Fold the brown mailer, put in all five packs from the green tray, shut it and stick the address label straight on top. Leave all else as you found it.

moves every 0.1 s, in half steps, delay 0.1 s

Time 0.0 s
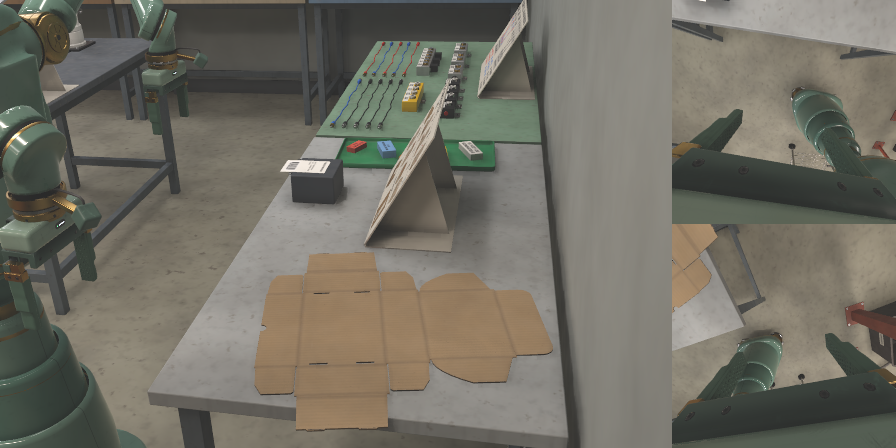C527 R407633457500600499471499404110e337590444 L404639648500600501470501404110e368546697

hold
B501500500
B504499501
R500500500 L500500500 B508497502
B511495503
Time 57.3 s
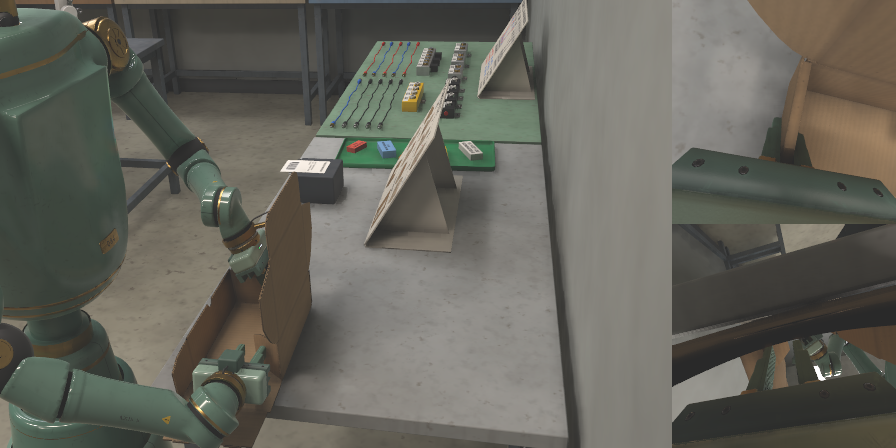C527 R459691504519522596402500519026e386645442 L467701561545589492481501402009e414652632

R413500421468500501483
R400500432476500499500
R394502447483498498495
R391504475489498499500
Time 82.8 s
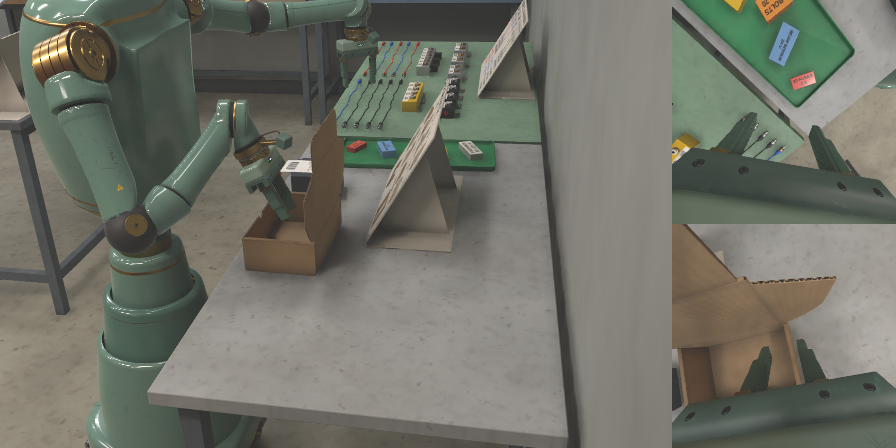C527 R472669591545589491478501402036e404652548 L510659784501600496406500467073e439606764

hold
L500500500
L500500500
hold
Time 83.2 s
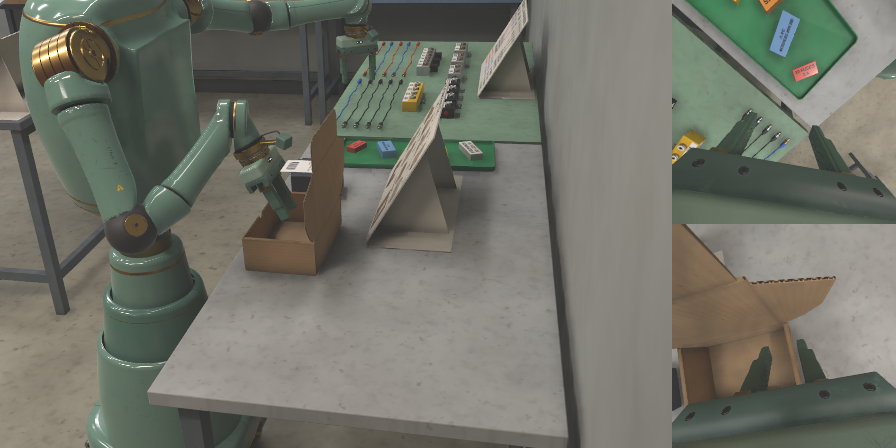C527 R471669591545589491478501402036e404652548 L509658787500600498405500469073e441605764

B500501499
B502503491
B505506475
B509509459
B512512446
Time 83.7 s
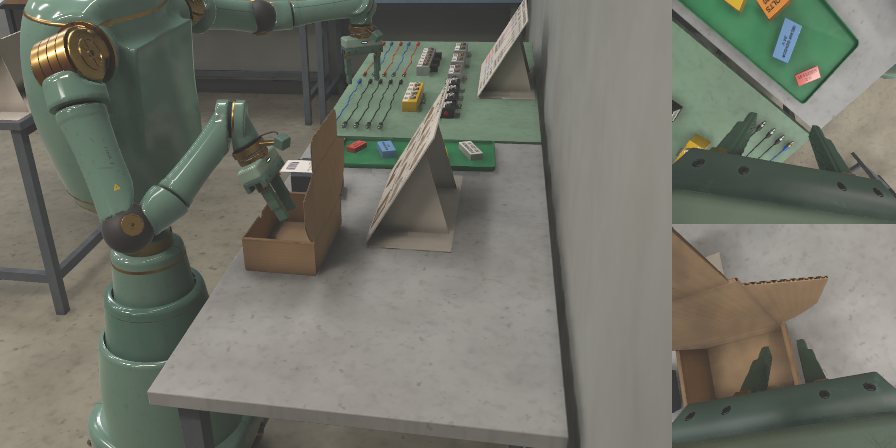C527 R471668590545589490476501403036e402652548 L513658785500600498404500471073e446605763

B513514438
B514515434
B513514437
B511512445
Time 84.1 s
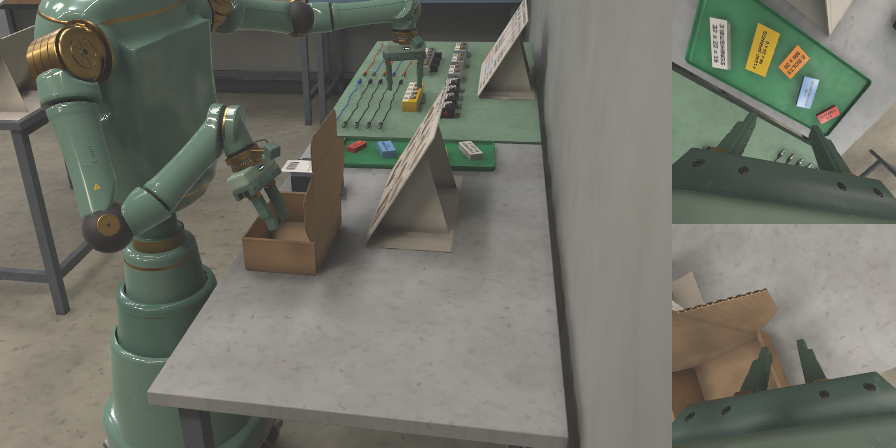C527 R467669578542589481458501409036e392652550 L545658761500600498400500490073e473605753

B509510458
B506506475
hold
hold
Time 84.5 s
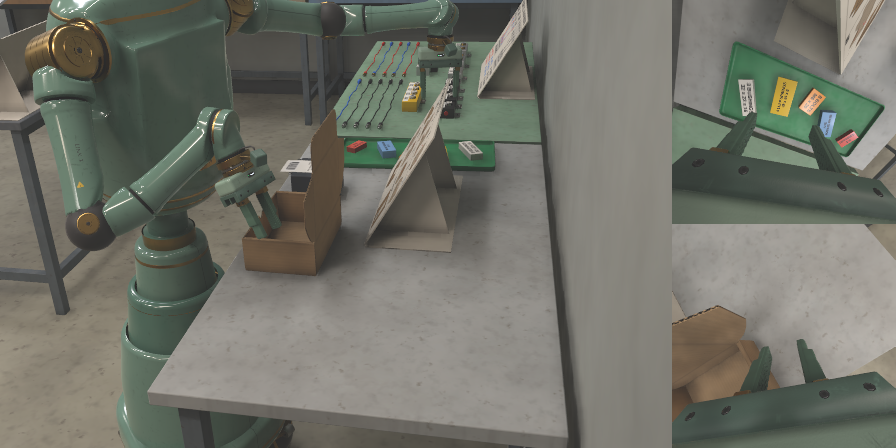C527 R463669570539589476447501415036e385652552 L564659742499600498400499503073e492605743

hold
hold
hold
R500502500 L500502500
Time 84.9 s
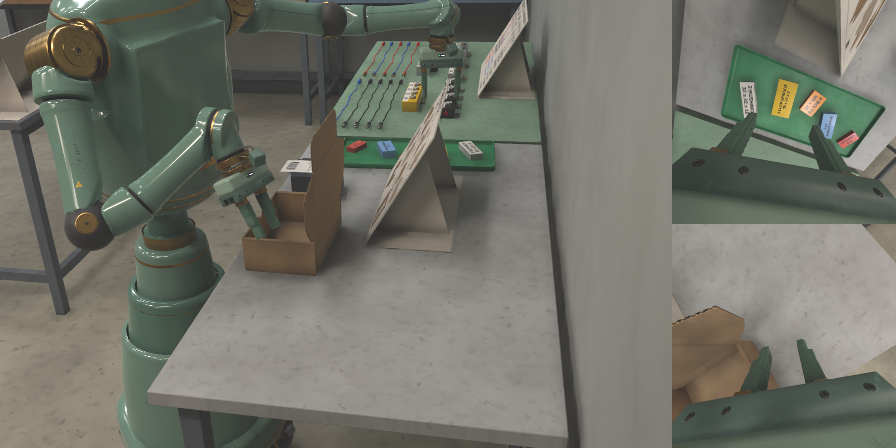C527 R463669570539589476446501416036e385652552 L564658742500600498400500503073e492605743

R498512499e497524519 L498512499e500512500
R498528499e495550536 L498528499e502528501
R500542500e493566544 L500542500e501540503
R502552501500500500500e491568547 L502550501e502544501
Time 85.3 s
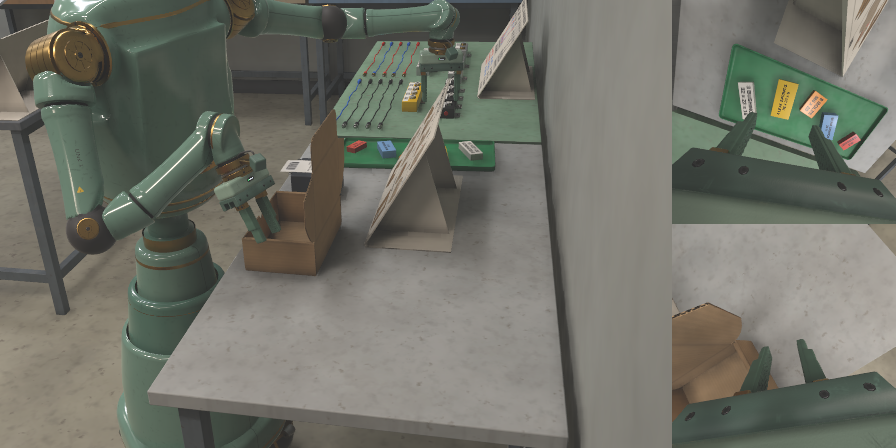C527 R463671570539589476447501415036e384657556 L564661742499600498400500503073e492608743

R500550500e492564545 L500550500e503542504
R498542499e496560543 L500542500500500500500e502538505
R498540499e497560544 L497540501e502536505
R500542500e498560551 L499542502e502538505
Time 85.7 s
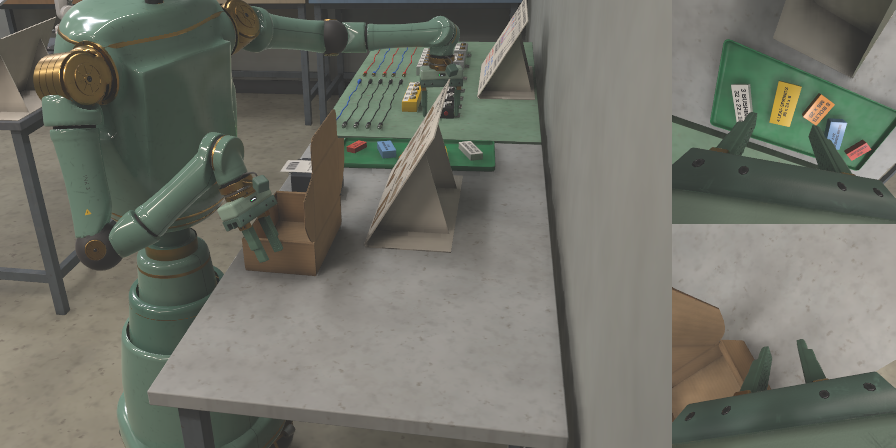C527 R463682570539589477447501415036e382671565 L564672742499600498400499503073e492617744

R500542500e499558558 L500540500e502536505
R500540500e501556564 L500538500e501534507
R498534499e503552576 L498534499e500530509
R498526499e511548591 L498526499e499524511
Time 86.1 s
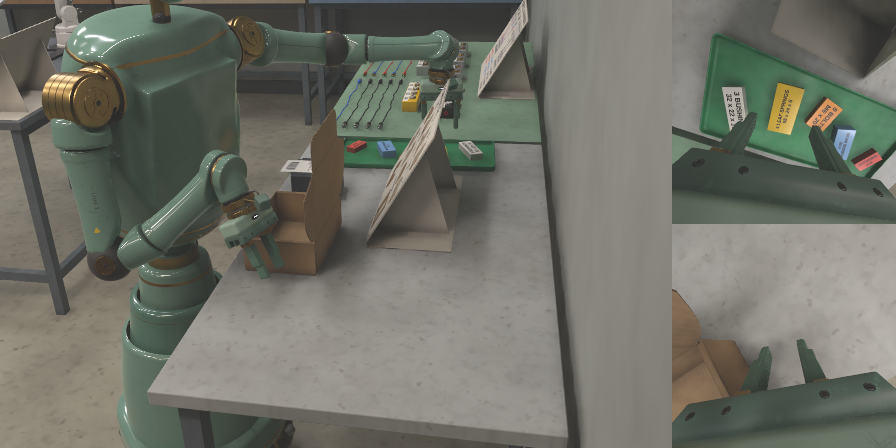C527 R463691570539589477447501415036e382684577 L564680742499600498400499503073e492625746

Re513526588
Re506506553 L499500502
hold
hold
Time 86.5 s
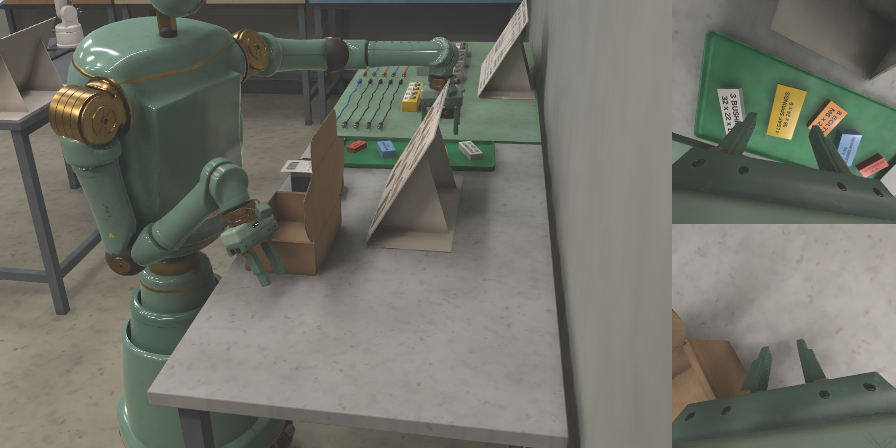C527 R463695570539589477447501415036e385690593 L564685742499600498400499503073e492628747

hold
L497494489503506499500
L495488479504510497500
L497490485
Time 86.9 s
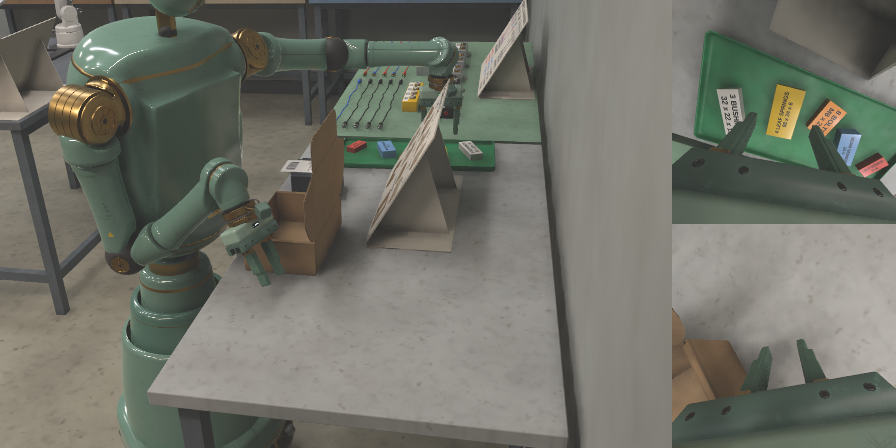C527 R463695570539589476447501415036e384690593 L564684741500600499400500505073e492628747

L497496496500502500500
R500500500498500499500
hold
hold
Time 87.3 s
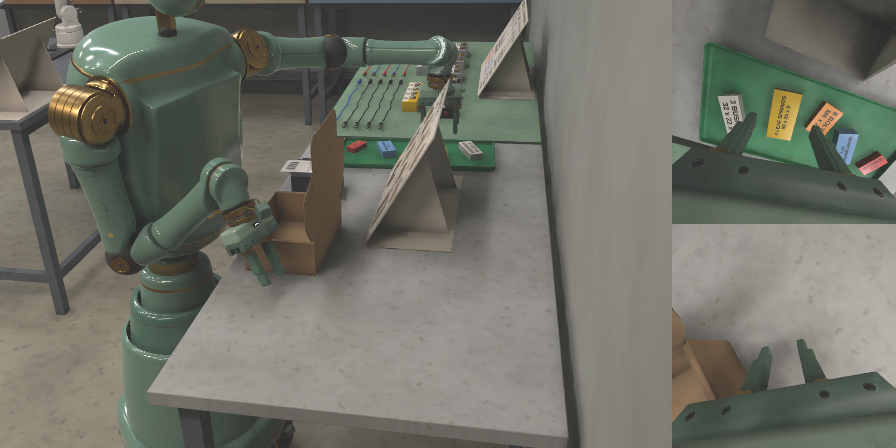C527 R463695570539589476447501415036e384690593 L563683739500600500400500508073e491627748

hold
hold
L501498498
hold
hold
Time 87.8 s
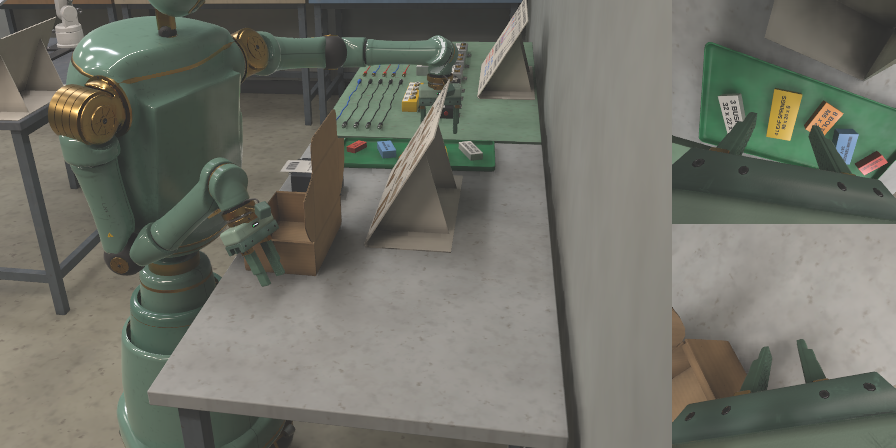C527 R463695570539589476447500415036e384690593 L564683739500600500400500508073e491627748

hold
L501522512500498500500
L501546519500494500500
L502562522500494500500
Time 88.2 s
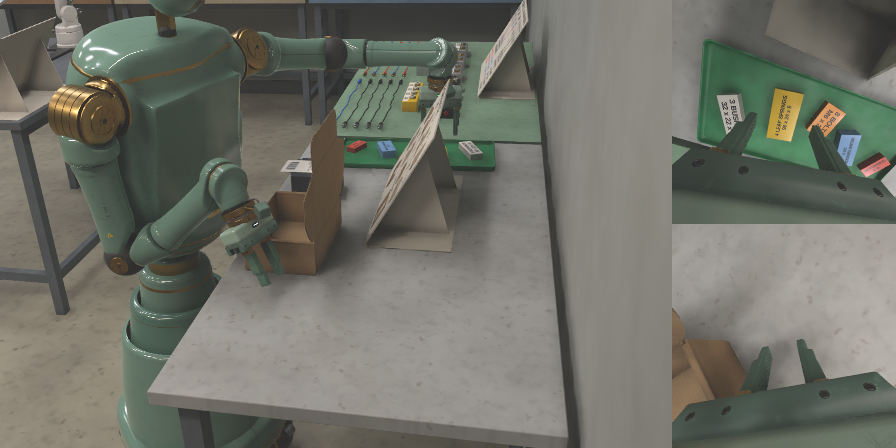C527 R463695570539589476447500415036e384690593 L564686741500600500400500507073e492628748

L502564517500496500500
L499560511
L498550504
L500528500
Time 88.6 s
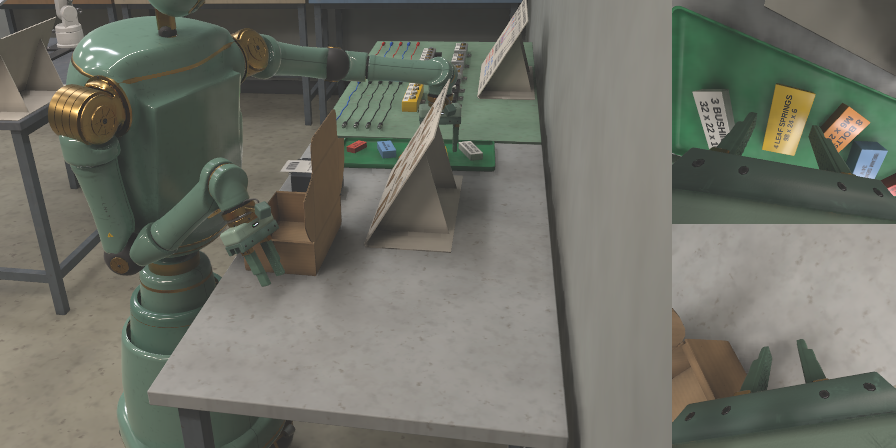C527 R463695570539589476447500415036e384690593 L564699743500600499400500504073e492634745

L500508500501498498500
hold
L500498500500500500463
hold
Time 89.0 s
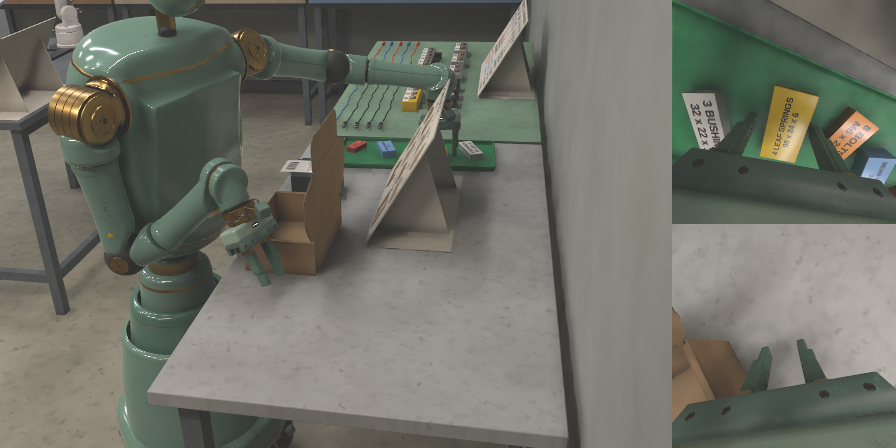C527 R463695570539589476447500415036e384690593 L564702743500600500400500503073e492636744

hold
hold
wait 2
L498482499
L498460499
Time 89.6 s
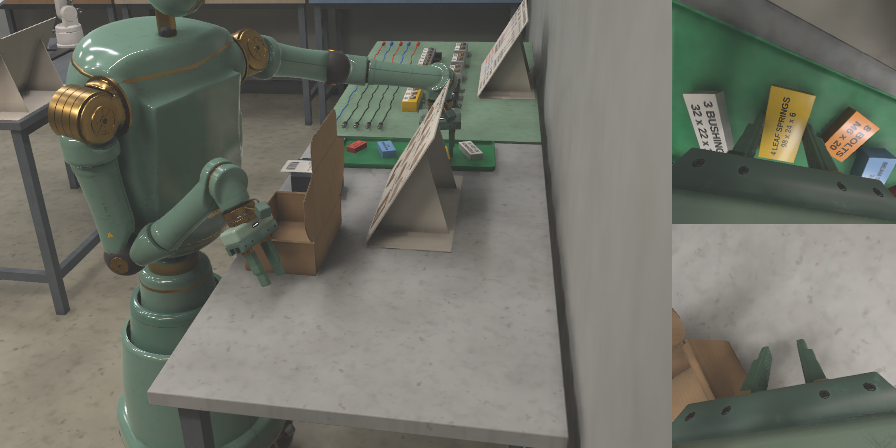C527 R463695570539589476447500415036e384690593 L564702743500600500400500504051e492636744

L499438502
L499428502
L498436499500500500500
L498454499
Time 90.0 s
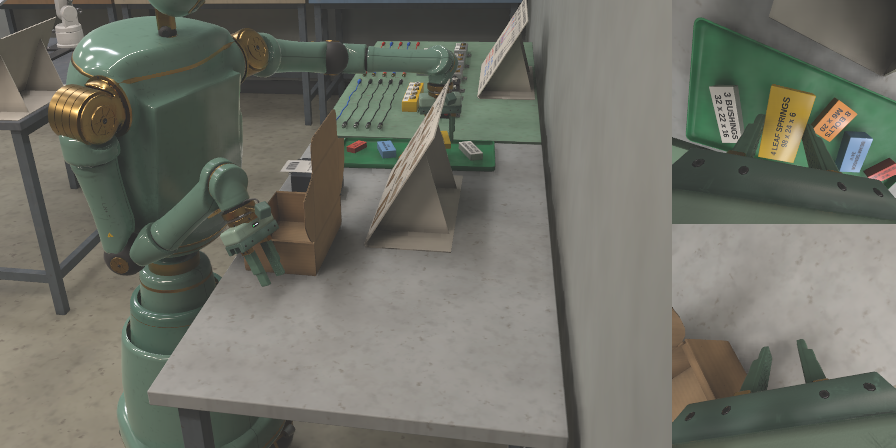C527 R463695570539589476447500415036e384690593 L564689743500600500400500503051e492630747

L500474500
hold
hold
hold
hold
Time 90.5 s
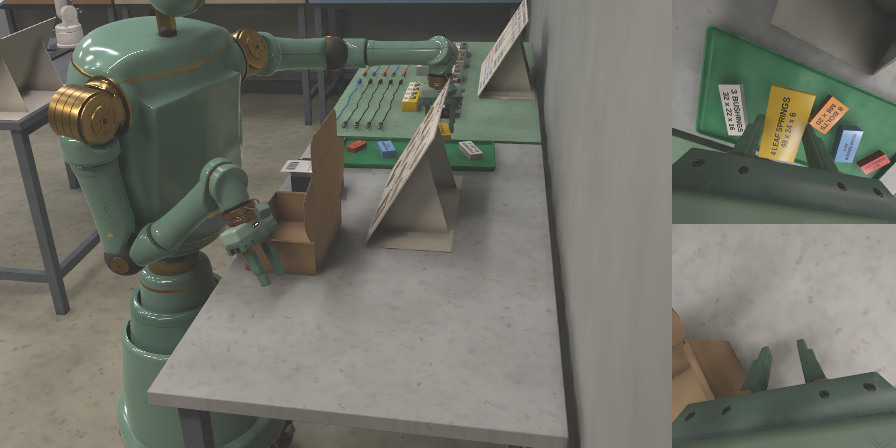C527 R463695570539589476447500415036e384690593 L564684743500600500400500503051e492627747

R497492501 L498492499
R497482501e501482507 L498480499e498486499
R500470500e497468501 L499468502e497474496
R500458500e498458499 L499456502e498468495
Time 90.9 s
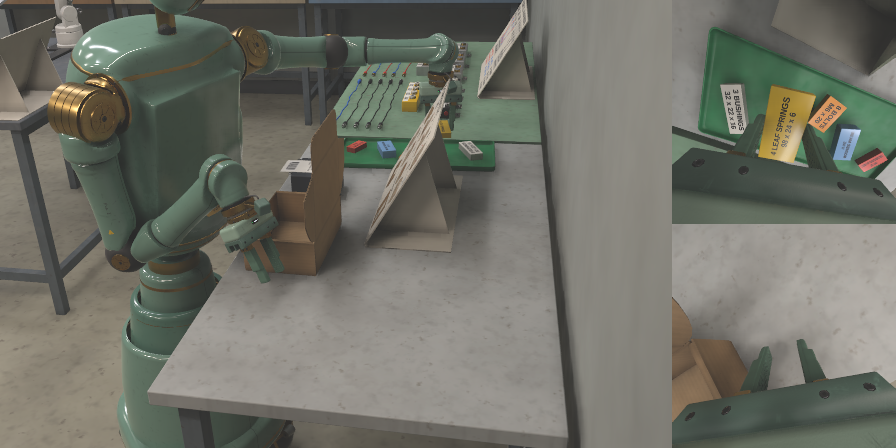C527 R463692570539589476447500415036e384689594 L564681743500600500400500503051e492626748

R498450499e503456506 L498450499e498464495
R498446499e506454510 L500444500e497460496
R498452499e502456505 L500450500e497462496
R500458500e497458501 L498458499e498466495
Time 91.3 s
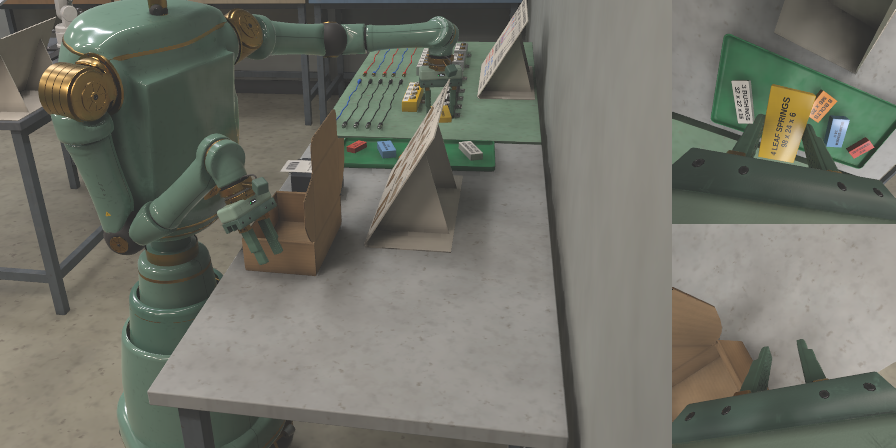C527 R463681570539589476447500415036e385679595 L564670744500600500400500503051e491618746

R500456500e499456502 L498456499e498464495
R500454500e497456501 L500454500e498462495
R499456502e498456499 L500456500e498462495
R500456500e498458499 L500456500e498462495
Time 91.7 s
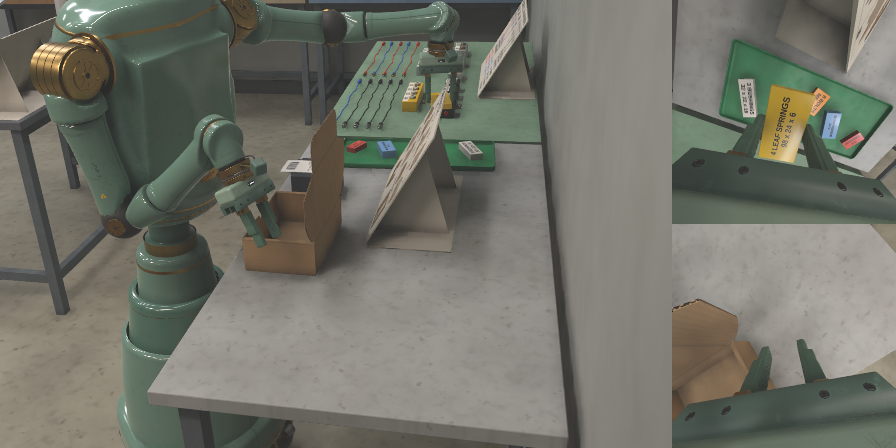C527 R463672570539589476447500415036e385669595 L564661743500600500400500503051e491610745

R498458499e498458499 L500456500e498462495
R498462499e495458497 L498460499e498464495
R498460499e496458498 L498460499e498464495
R500458500e497458501 L500458500e500460496
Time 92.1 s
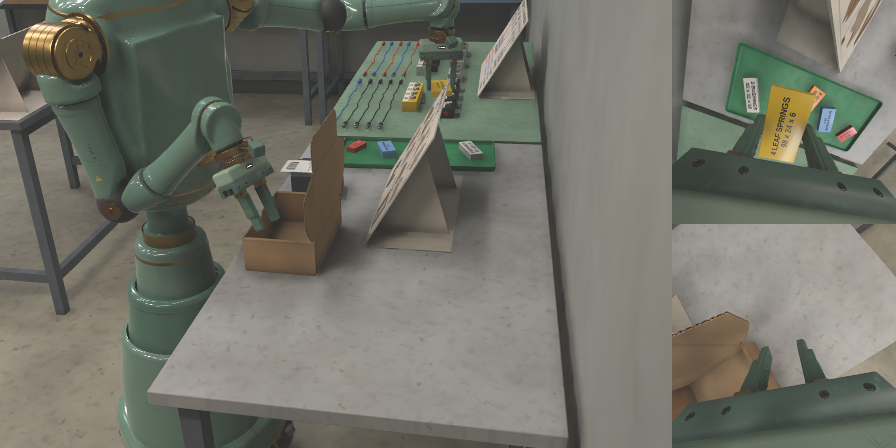C527 R463663570539589476447500415036e385660595 L564652743500600500400500503051e491602744

R500460500e497458501 L500458500e500462496
R500460500e496458498 L500460500e500462496
R498460499e497458496 L498460499e501462494
R498466499e492460494 L498464499e499466493
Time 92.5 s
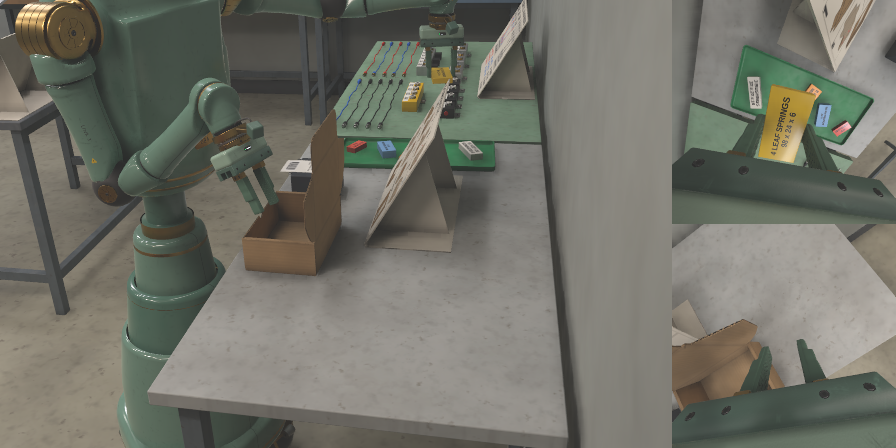C527 R463654570539589476447500415036e385651595 L564644744500600500400500503051e492594742

R500476500e488462489 L500474500e499470493
R499488502e492478494 L500488500
Re496494498
hold
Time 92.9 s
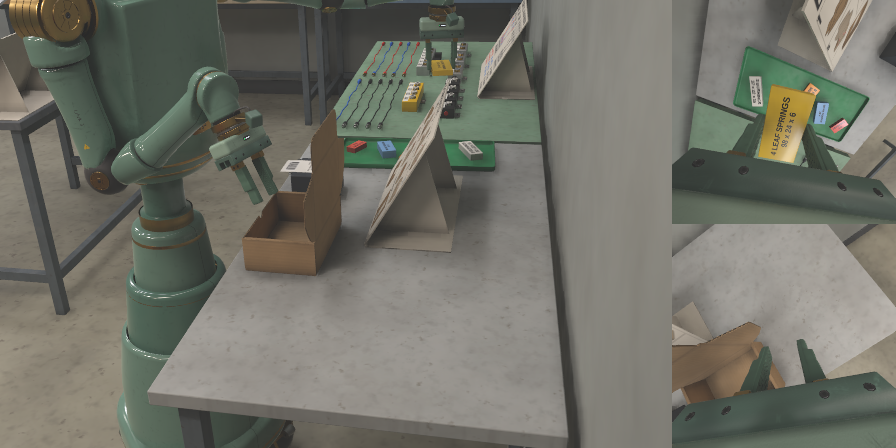C527 R463650570539589476447500415036e383643593 L564640743500600500400500503051e492587741

hold
hold
R497498496 L495496497
R490498477500494496500 L479498484500496500500
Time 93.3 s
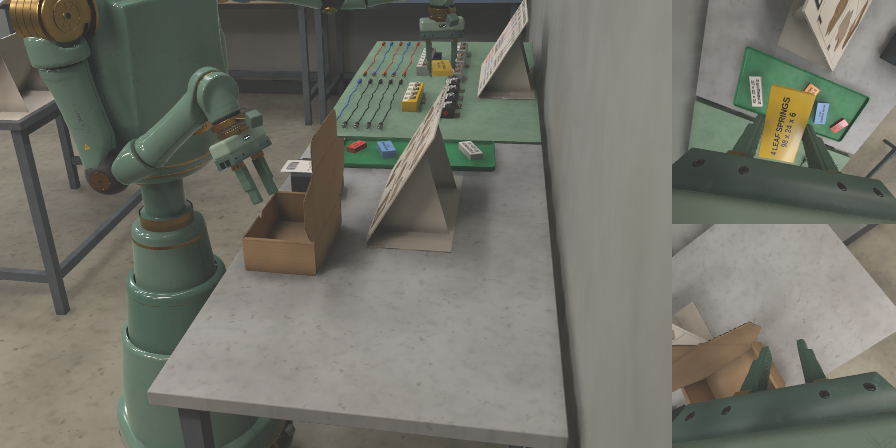C527 R463650570539589476447500415036e383644593 L564640743500600500400500503051e492588741

R478498455498486490500 L460498468500492500500
R466498435496478487500 L433498447500488500500
R463498424495474484500 L410502430499484502500
R461498419495474484500 L395508420497480501500
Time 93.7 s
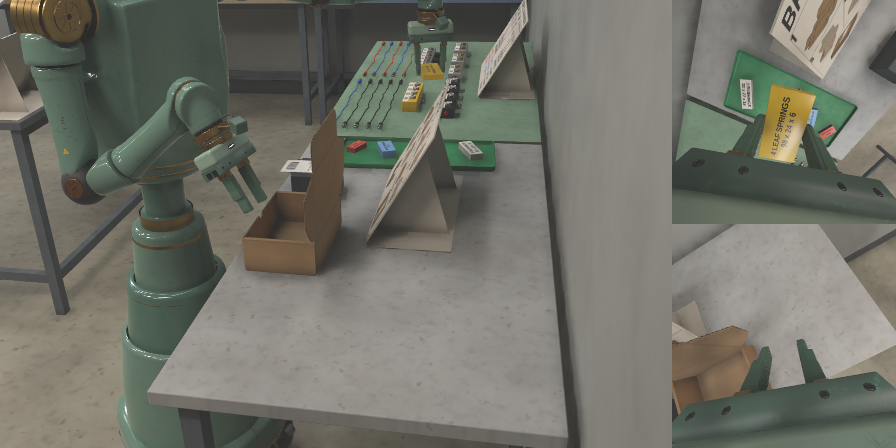C527 R458650560548585479457502410036e374644583 L554640735501600501400501496051e484586750

R461496419495474484500 L391514418496478503500
R463496420495472484500 L389522419497478505500
R464496422495474484500 L389528424498476504500
R468494431494478486500 L387534427498474504500
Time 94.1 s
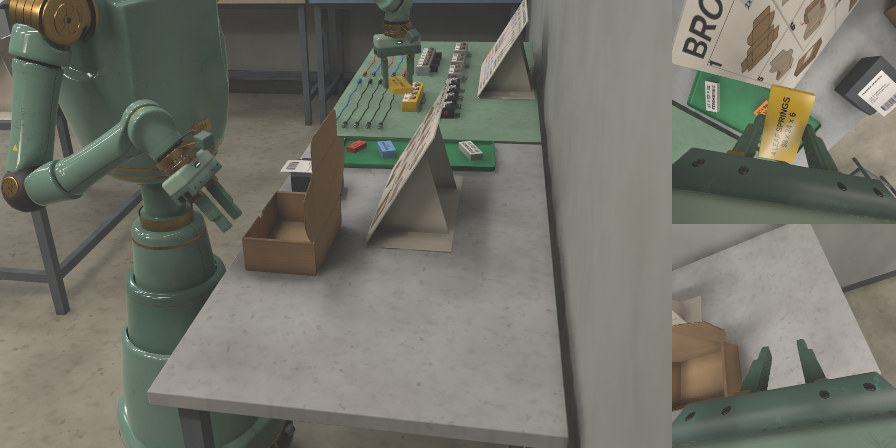C527 R450650543561579488477503403036e354638565 L531644719501600501402501480051e477568760

R473494448495484488500 L389536431496472503500
R484498471497492494500 L395540429497470501500
R496500491499498497500 L400542428499468502500
L405546423499466502500
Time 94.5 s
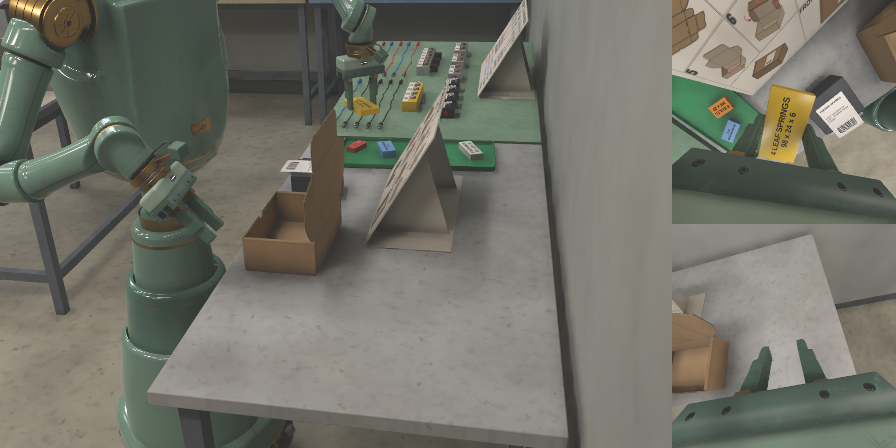C527 R445649534567574492487501401036e343632559 L508653703501600501409501459051e476564760

R500498500 L408546416499462502500e493634483
L419544408499460502500
L428540401499460502500
L434538393499458502500
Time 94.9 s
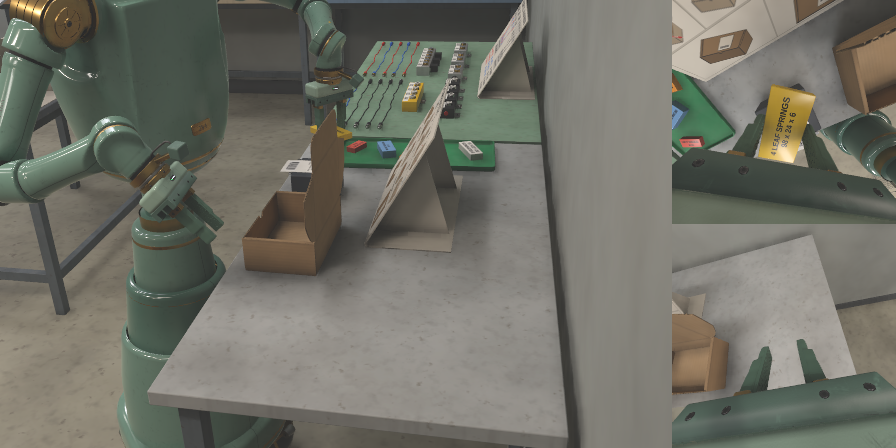C527 R445649534567574492487501401036e343632559 L491662687500600500421500439051e475591756

L443534389500456500500
L453530383500456500500e498610388
L459524379499456502500e496592378
L463522377499456502500e496572374
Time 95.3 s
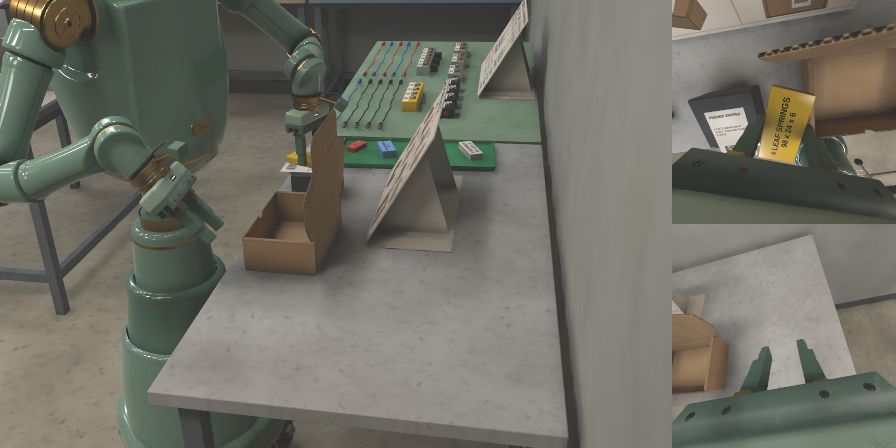C527 R445649534567574492487501401036e343632559 L478671660500600501447500415051e475619735

L469524378500456500500e491558375
L477538398498464499500
L483558425497474501500
L491578461497486501500
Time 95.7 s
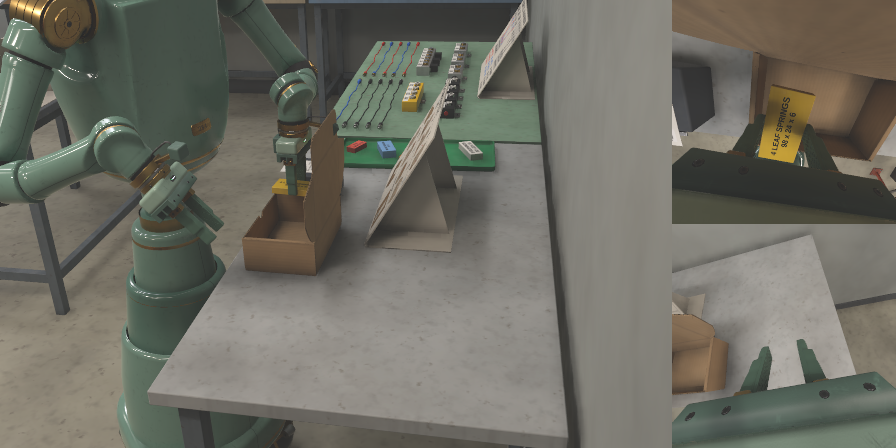C527 R445649533567574492487501401036e343632559 L472678636500600501473501404051e472632709

L497588489
L501580503
L500564504
L500546504
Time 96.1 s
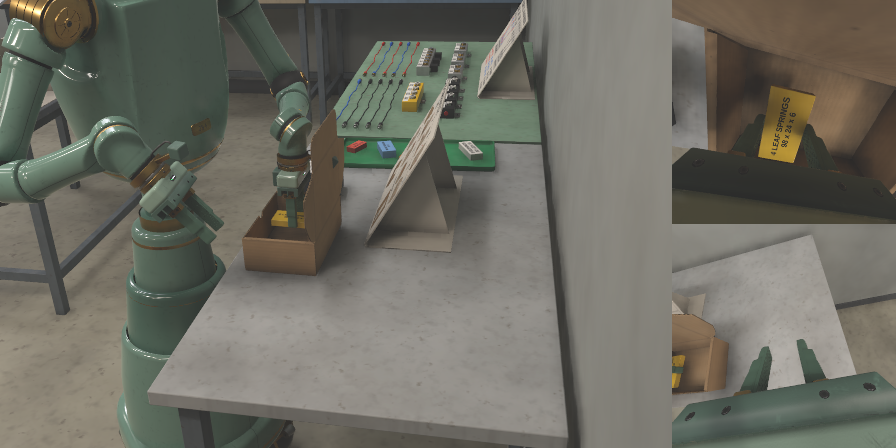C527 R445649534567574492487501401036e343632559 L471695633500600501477501403051e466636704

L500536504
L500520504
hold
hold
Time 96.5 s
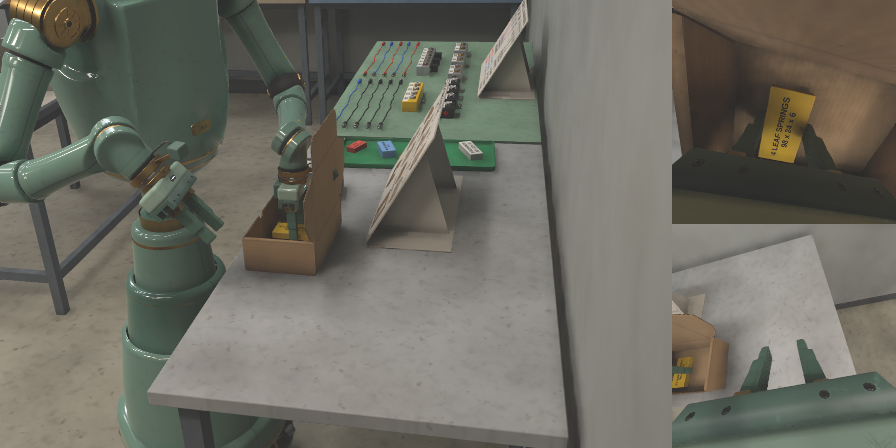C527 R445649534567574492487501401036e343632559 L471702633500600500477500403051e464637704

L501498503500498500500
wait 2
L500500500
hold
L500500500500500500516
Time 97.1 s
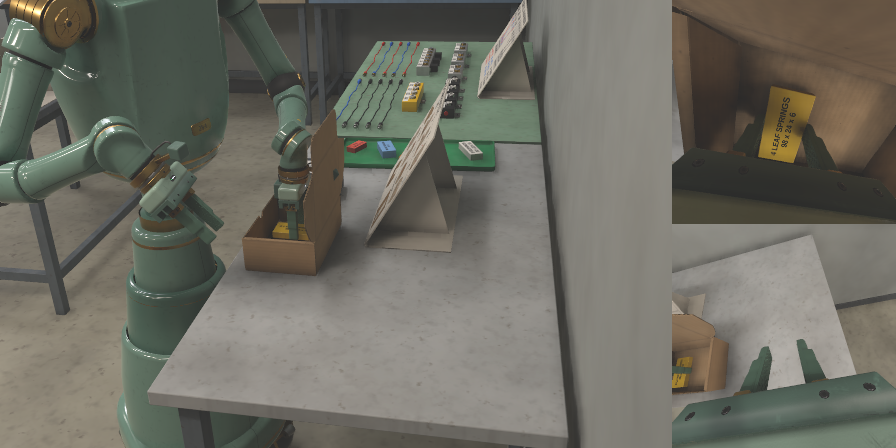C527 R445649534567574492487501401036e343632559 L471702633500600500478500403051e464637705

hold
hold
hold
L500484500
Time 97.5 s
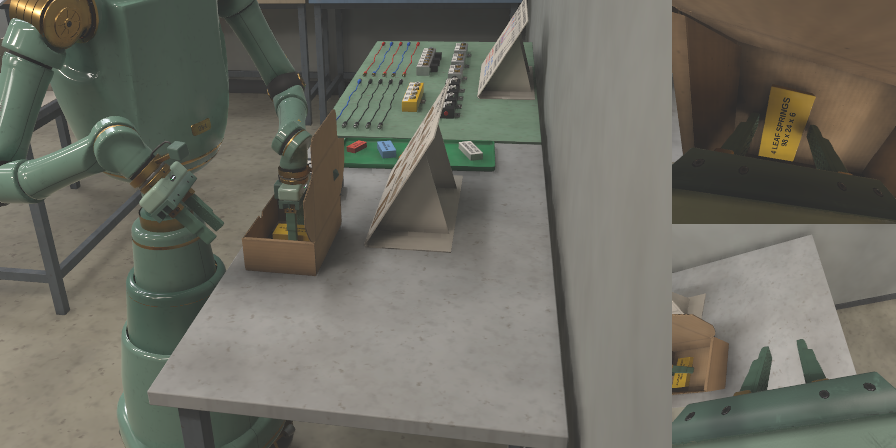C527 R445649534567574492487501401036e343632559 L471702633500600500478500403067e464637705

L500458500
L500426500
L499398502
L501394521502506505500
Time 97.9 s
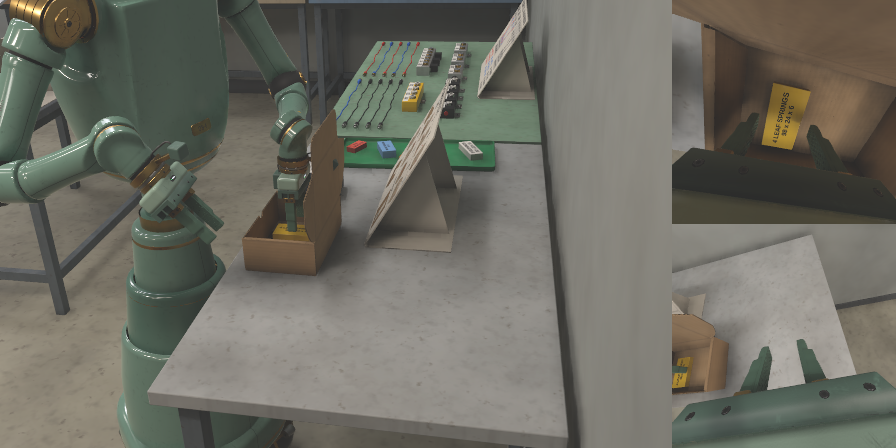C527 R445649534567574492487501401036e343632559 L471693633500600500478500403067e465636705

L504412556504518513500
L510438593507530522500
L518464620505538525500
L527482634500540525500
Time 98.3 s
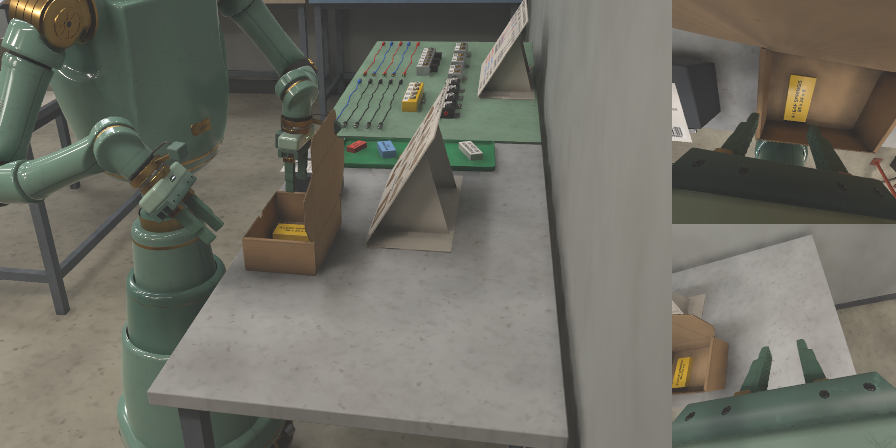C527 R445649534567574492487502401036e343632559 L472674644492600502466499406067e473630715

L535490636495538522500e491436621
L545496634491536518500e476434614
L555502628488534510500e474430602
L564508624487534502500e476428585
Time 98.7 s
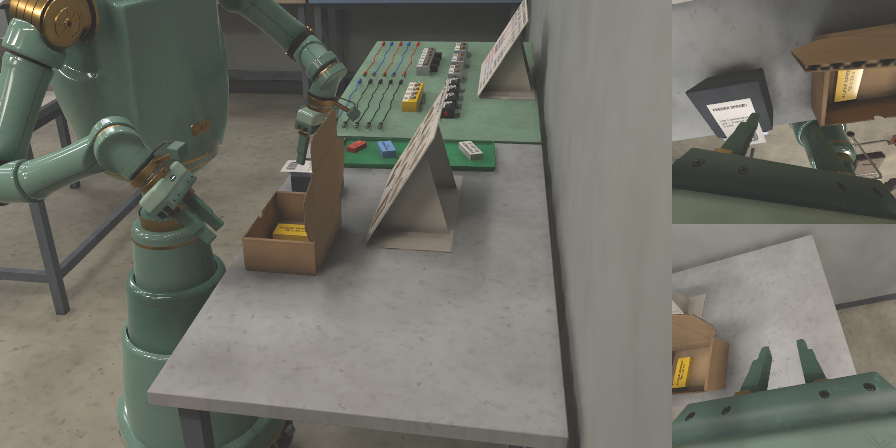C527 R445649534567574492487502401036e343632559 L480672673476597503442489419067e472616740

L569512622488532498500e477428569
L573514619489530494500e478438554
L576518619491530491500e480452539
L577520617492532489500e481466528
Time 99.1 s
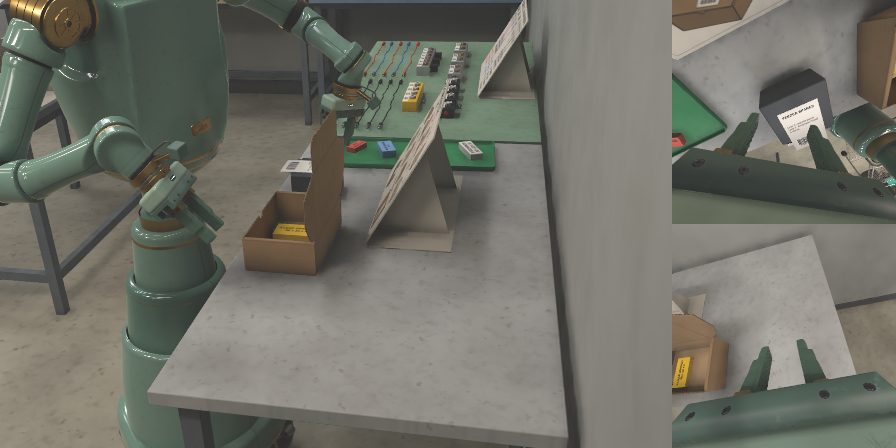C527 R445649534567574492487501401036e343632559 L492674696475597500427481434067e467601756

L577520619494532486500e480478521
L577520621495530484500e479494514
L574520622498532483500
L570518620499532481500
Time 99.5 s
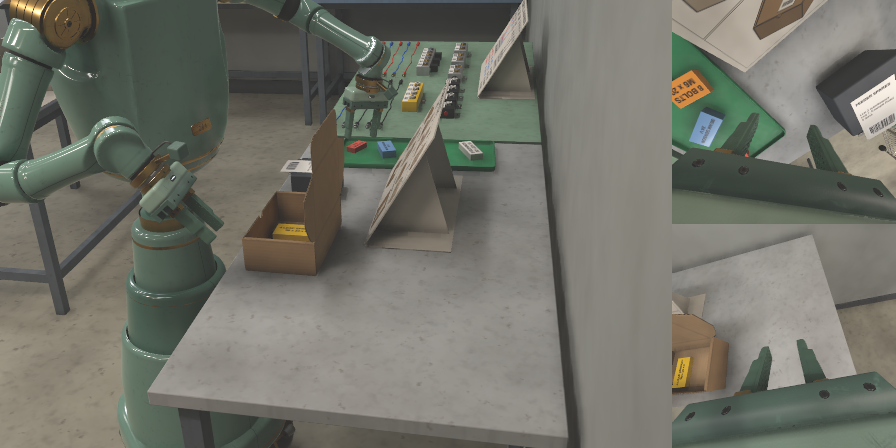C527 R445649534567574492487502401036e343632559 L511678724484599498411485456067e463596761

L566518620501532480500
L555514606503530481500
L540510579503522486500
R500500500 L524508549503514490500
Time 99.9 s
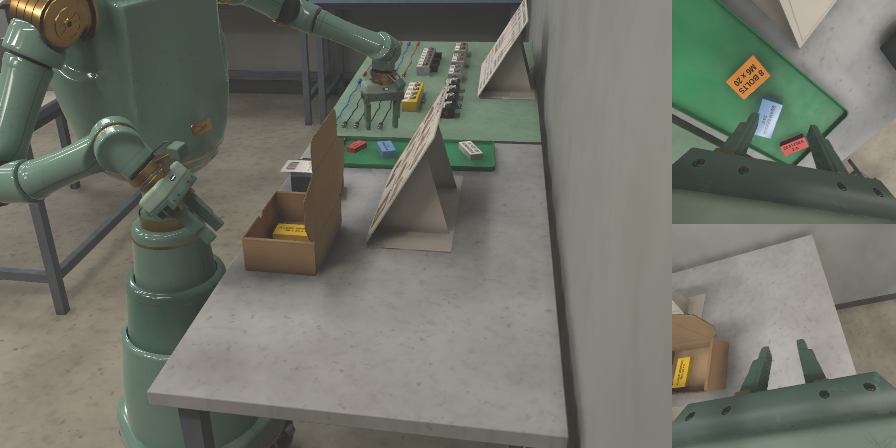C527 R445649534567574492487501401036e343632559 L524681747495600499403494476067e461599761

L509504521
hold
hold
hold
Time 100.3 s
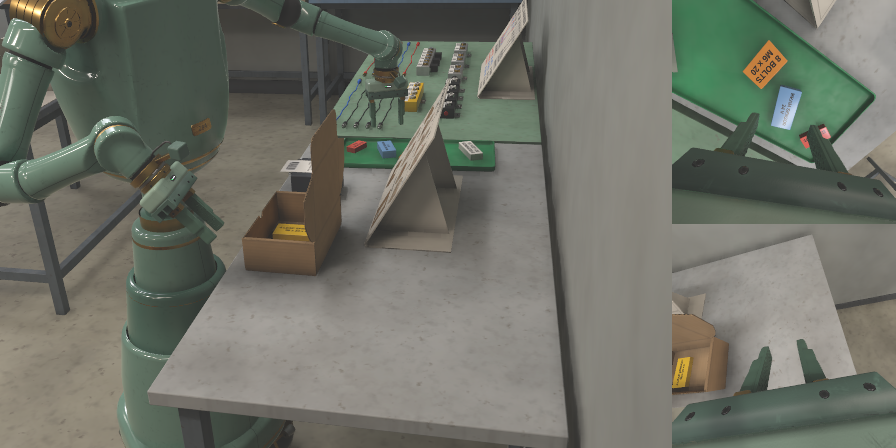C527 R445649534567574492487501401036e343632559 L529682756500600500401500485067e461600760

hold
L498524499500502500500
L496550500
L496562500500502500500
